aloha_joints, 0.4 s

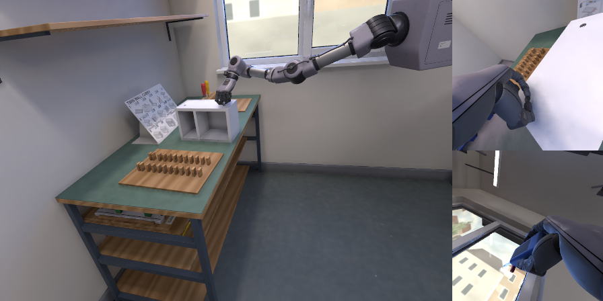R joints 54 4 137 7 -55 -13, 487 -268 1567, 98 -7 17, -15 23 96, 36, tips 15 22 124, 23 72 125, 5 73 125, -13 73 122, -33 69 109. L joints 43 49 40 -6 -93 86, 378 815 1005, -3 4 -100, 55 -83 -5, 3, tips 16 -33 108, 22 -57 109, 5 -45 64, -12 -43 57, -28 -39 52. Torso joints 479. Base. Camera -907 1026 1417, 87 -13 -47, -20 -97 -11
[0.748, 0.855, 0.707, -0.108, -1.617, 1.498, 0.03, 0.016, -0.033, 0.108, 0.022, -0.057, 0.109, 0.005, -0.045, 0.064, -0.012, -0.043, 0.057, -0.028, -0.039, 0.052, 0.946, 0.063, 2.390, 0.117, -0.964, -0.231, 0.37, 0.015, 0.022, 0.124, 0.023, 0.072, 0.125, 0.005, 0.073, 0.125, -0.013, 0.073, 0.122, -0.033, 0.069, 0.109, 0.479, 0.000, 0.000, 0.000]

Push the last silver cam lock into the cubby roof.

[0.741, 0.856, 0.705, -0.103, -1.611, 1.502, 0.00, 0.017, -0.037, 0.106, 0.022, -0.053, 0.107, 0.005, -0.045, 0.064, -0.012, -0.043, 0.057, -0.027, -0.038, 0.053, 0.947, 0.065, 2.389, 0.119, -0.962, -0.232, 0.22, 0.019, 0.061, 0.108, 0.022, 0.050, 0.119, 0.005, 0.064, 0.122, -0.013, 0.067, 0.121, -0.033, 0.070, 0.109, 0.479, 0.000, 0.000, 0.000]
